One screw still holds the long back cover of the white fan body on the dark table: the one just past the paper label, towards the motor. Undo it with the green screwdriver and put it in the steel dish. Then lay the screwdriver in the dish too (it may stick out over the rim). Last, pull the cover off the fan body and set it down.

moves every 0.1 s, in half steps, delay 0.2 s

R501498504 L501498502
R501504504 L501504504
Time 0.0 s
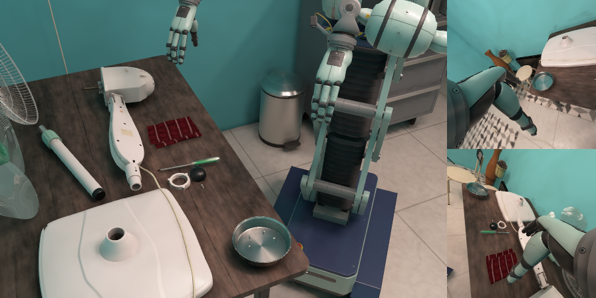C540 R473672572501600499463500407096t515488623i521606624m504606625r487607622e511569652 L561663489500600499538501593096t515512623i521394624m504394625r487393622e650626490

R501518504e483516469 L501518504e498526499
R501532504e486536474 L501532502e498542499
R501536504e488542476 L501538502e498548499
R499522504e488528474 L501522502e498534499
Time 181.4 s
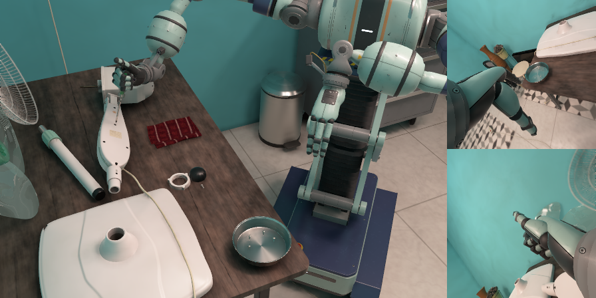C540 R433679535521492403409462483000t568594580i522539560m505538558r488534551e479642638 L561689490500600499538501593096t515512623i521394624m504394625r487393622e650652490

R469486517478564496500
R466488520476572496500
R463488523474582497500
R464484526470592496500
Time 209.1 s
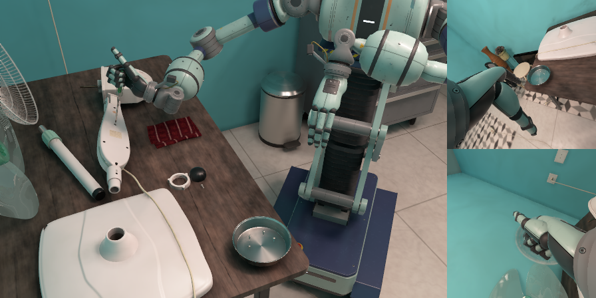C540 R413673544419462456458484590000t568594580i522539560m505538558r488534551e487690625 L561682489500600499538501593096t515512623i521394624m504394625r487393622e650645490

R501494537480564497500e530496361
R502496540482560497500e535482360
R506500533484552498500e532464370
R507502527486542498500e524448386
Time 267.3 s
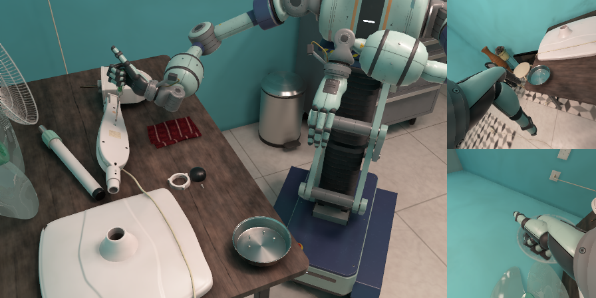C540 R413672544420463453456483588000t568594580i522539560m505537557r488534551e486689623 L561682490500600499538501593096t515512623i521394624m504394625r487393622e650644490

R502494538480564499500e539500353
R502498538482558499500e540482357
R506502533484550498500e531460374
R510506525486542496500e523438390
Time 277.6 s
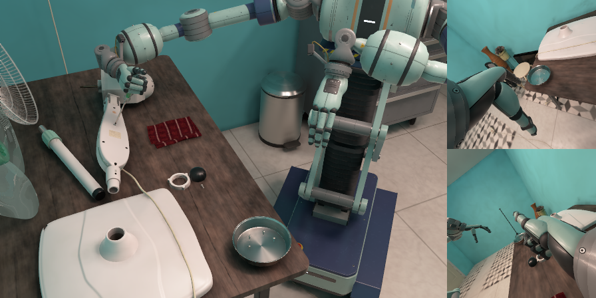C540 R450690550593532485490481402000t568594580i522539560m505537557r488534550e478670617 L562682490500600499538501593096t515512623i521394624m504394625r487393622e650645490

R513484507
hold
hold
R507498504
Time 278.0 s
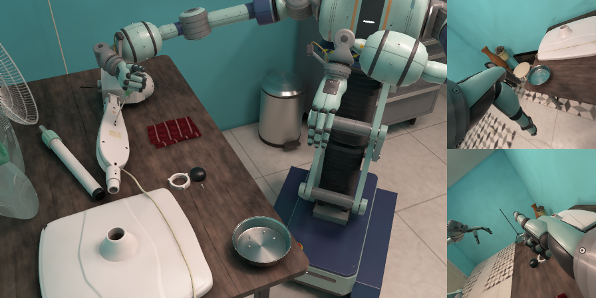C540 R449687551594531485490482402000t568594580i522539560m505537557r488534550e478669618 L561682489500600499538501593096t515512623i521394624m504394625r487393622e650645490

hold
hold
hold
hold
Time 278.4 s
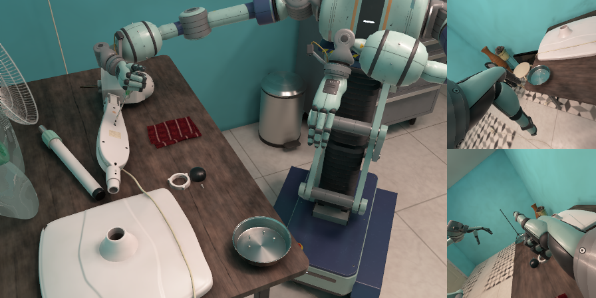C540 R449687551594530485490482402000t568594580i522539560m505537557r488534550e478669618 L561682489500600499538501593096t515512623i521394624m504394625r487393622e650645490

hold
hold
hold
hold
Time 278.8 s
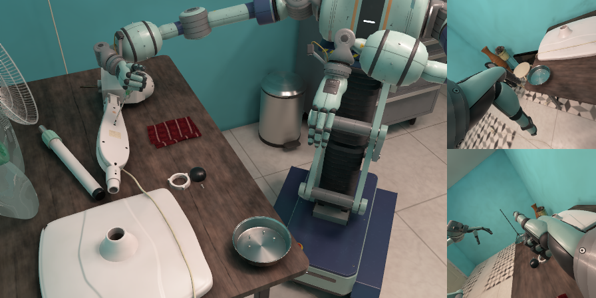C540 R449687551594530485490482402000t568594580i522539560m505537557r488534550e478669618 L561682490500600499538501593096t515512623i521394624m504394625r487393622e650645490

hold
hold
hold
hold
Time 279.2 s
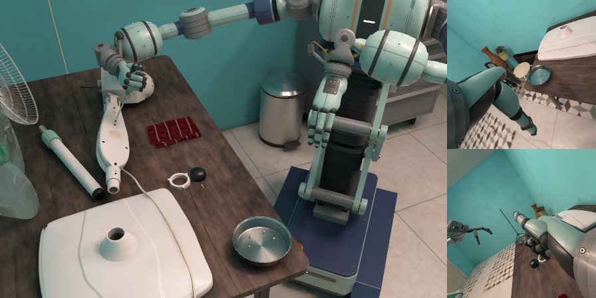C540 R449687551594531485490482402000t568594580i522539560m505537557r488534550e478669618 L561682490500600499538501593096t515512623i521394624m504394625r487393622e650645490

hold
hold
hold
hold
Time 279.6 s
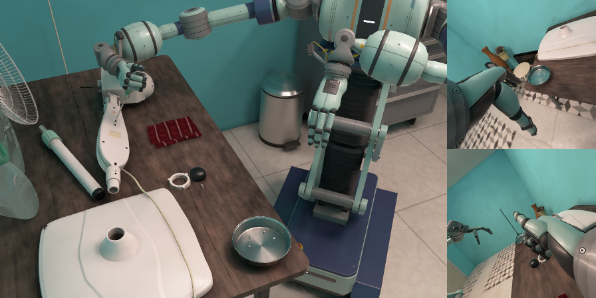C540 R449687551594531485490482402000t568594580i522539560m505537557r488534550e478669618 L561682489500600499538501593096t515512623i521394624m504394625r487393622e650645490

hold
hold
hold
hold
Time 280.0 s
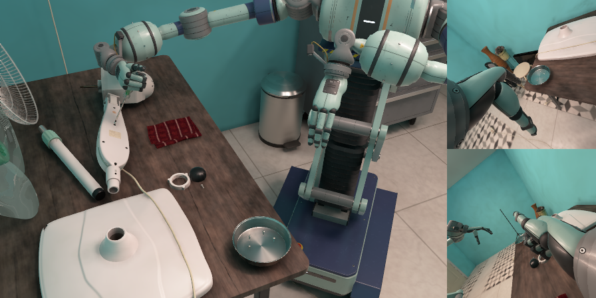C540 R449687551594531485490482402000t568594580i522539560m505537557r488534550e478669618 L561682489500600499538501593096t515512623i521394624m504394625r487393622e650645490

hold
hold
hold
hold
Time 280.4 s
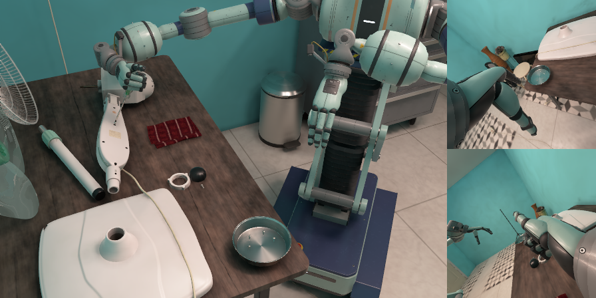C540 R449687551594531485490482402000t568594580i522539560m505537557r488534550e478669618 L561682490500600499538501593096t515512623i521394624m504394625r487393622e650645490

hold
hold
hold
hold
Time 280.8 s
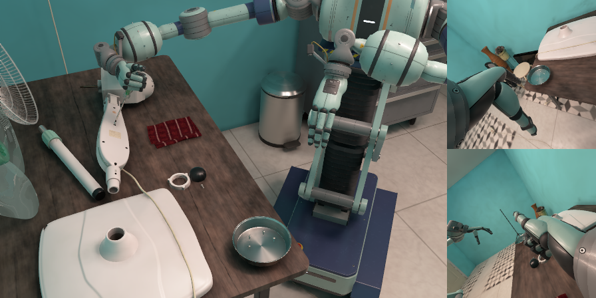C540 R449687551594531485490482402000t568594580i522539560m505537557r488534550e478669618 L561682490500600499538501593096t515512623i521394624m504394625r487393622e650645490

hold
hold
hold
hold
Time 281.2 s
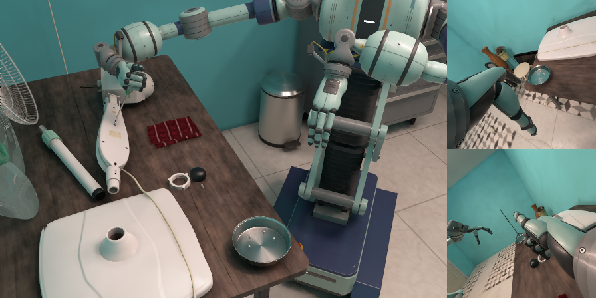C540 R449687551594531485490482402000t568594580i522539560m505537557r488534550e478669618 L561682489500600499538501593096t515512623i521394624m504394625r487393622e650645490

hold
hold
hold
hold
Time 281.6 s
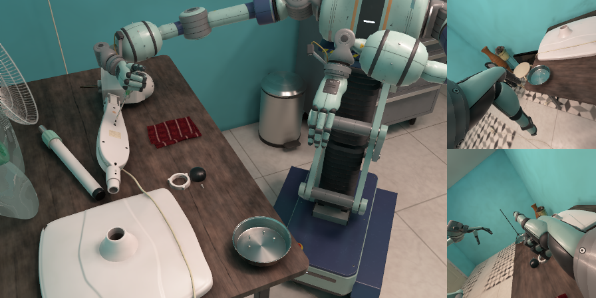C540 R449687551594531485490482402000t568594580i522539560m505537557r488534550e478669618 L561682489500600499538501593096t515512623i521394624m504394625r487393622e650645490

hold
hold
hold
hold
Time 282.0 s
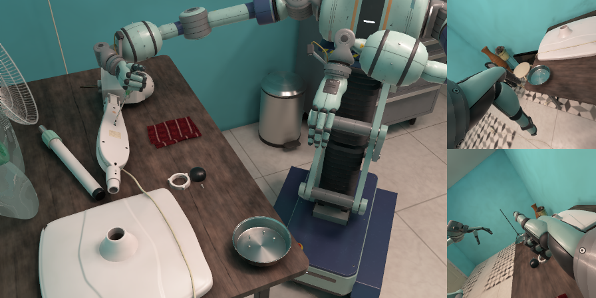C540 R449687551594531485490482402000t568594580i522539560m505537557r488534550e478669618 L561682489500600499538501593096t515512623i521394624m504394625r487393622e650645490

hold
hold
hold
hold
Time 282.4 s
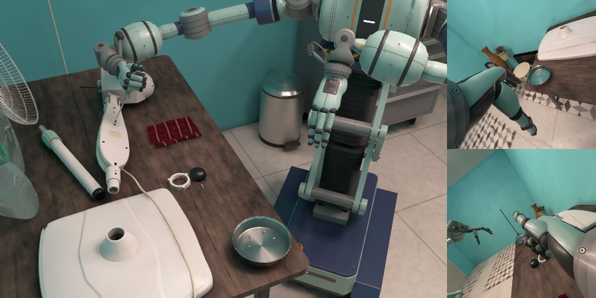C540 R449687551594531485490482402000t568594580i522539560m505537557r488534550e478669618 L561682489500600499538501593096t515512623i521394624m504394625r487393622e650645490

hold
hold
hold
hold
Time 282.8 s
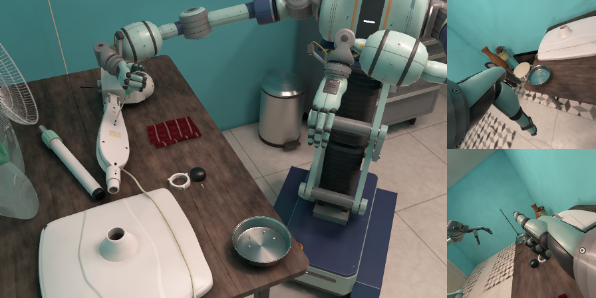C540 R449687551594531485490482402000t568594580i522539560m505537557r488534550e478669618 L561682489500600499538501593096t515512623i521394624m504394625r487393622e650645490

hold
hold
hold
hold
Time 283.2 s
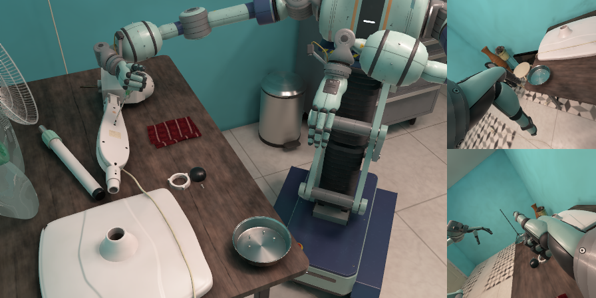C540 R449687551594531485490482402000t568594580i522539560m505537557r488534550e478669618 L561682489500600499538501593096t515512623i521394624m504394625r487393622e650645490

hold
hold
hold
hold
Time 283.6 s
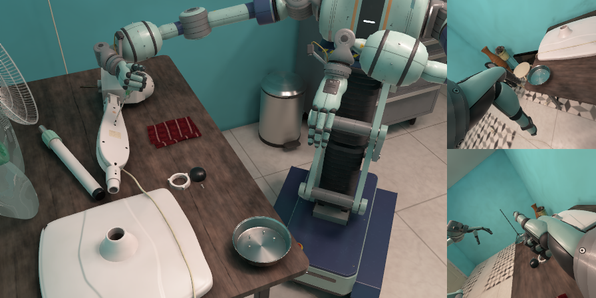C540 R449687551594531485490482402000t568594580i522539560m505537557r488534550e478669618 L561682489500600499538501593096t515512623i521394624m504394625r487393622e650645490

hold
hold
hold
hold
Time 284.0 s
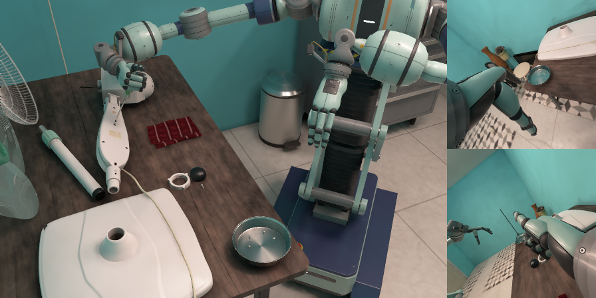C540 R449687551594531485490482402000t568594580i522539560m505537557r488534550e478669618 L561682489500600499538501593096t515512623i521394624m504394625r487393622e650645490

hold
hold
hold
hold
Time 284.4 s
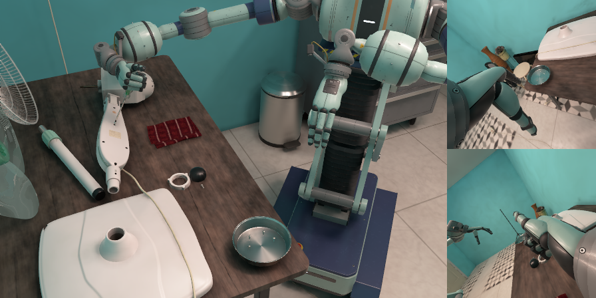C540 R449687551594531485490482402000t568594580i522539560m505537557r488534550e478669618 L561682489500600499538501593096t515512623i521394624m504394625r487393622e650645490

hold
hold
hold
hold
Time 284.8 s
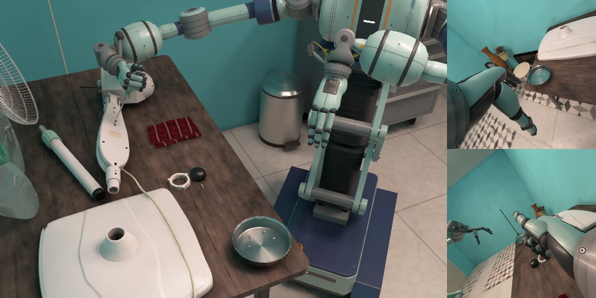C540 R449687551594531485490482402000t568594580i522539560m505537557r488534550e478669618 L561682489500600499538501593096t515512623i521394624m504394625r487393622e650645490

hold
hold
hold
hold
